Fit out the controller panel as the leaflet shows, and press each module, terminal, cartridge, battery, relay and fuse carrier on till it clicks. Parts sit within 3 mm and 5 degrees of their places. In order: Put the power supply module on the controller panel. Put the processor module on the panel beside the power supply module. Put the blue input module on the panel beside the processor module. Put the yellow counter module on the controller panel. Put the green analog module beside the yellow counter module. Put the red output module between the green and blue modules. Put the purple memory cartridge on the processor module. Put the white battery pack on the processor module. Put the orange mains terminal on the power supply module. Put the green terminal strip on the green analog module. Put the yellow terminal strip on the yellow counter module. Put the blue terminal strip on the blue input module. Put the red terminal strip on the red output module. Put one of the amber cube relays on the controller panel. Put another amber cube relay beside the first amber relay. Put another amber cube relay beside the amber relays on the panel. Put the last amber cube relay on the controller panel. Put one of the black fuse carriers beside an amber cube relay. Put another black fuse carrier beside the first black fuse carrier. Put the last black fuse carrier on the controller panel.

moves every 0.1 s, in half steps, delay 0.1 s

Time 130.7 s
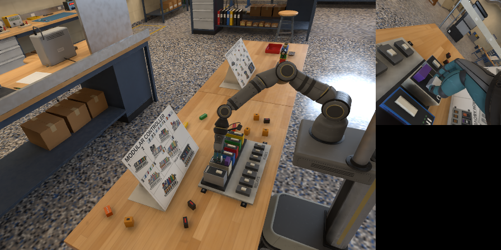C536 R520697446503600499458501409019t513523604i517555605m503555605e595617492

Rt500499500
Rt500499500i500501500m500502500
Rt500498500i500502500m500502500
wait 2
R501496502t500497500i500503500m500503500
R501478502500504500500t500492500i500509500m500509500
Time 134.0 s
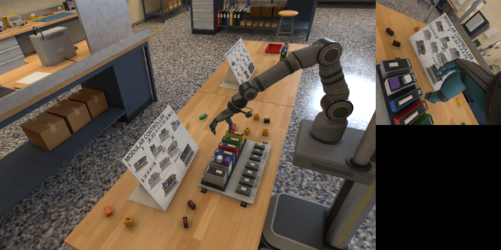C536 R524668458500600499400500496053t513506604i517572605m503572605e620587468

B508518500
B512526500
B515534500
B518541500
B521547500
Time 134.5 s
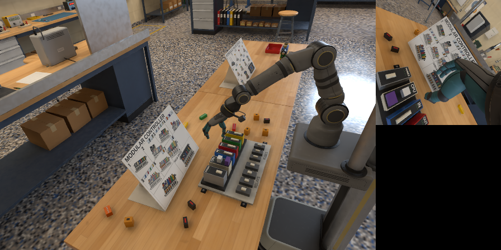C536 R512668448500600499400500496053t513506604i517572605m503572605e609587459

B524553500
B527558500
B528562500
B530565500
B530568500
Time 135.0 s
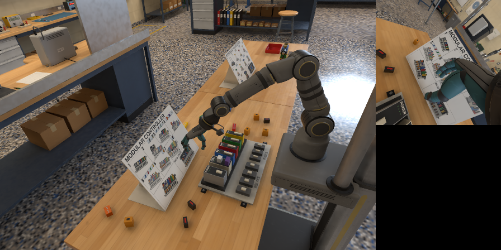C536 R487668428500600499400500496053t513506604i517572605m503572605e584587438

B531569500
B532570500
B532570500
B531569500
B530566500
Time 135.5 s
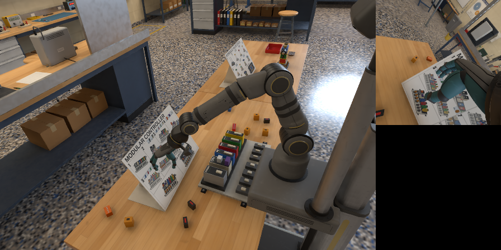C536 R457668403500600499400500496053t513506604i517572605m503572605e554587414

B529563500
B527559500
B525555500
B522550501
B520544501
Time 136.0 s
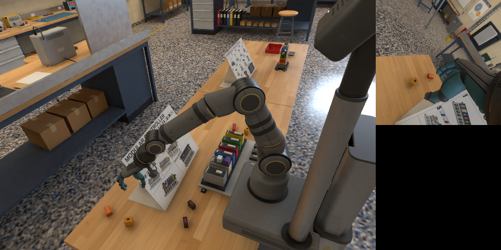C536 R432668383500600499400500496053t513506604i517572605m503572605e529587393

B517536500
B513529500
B509521500
B506514500
hold
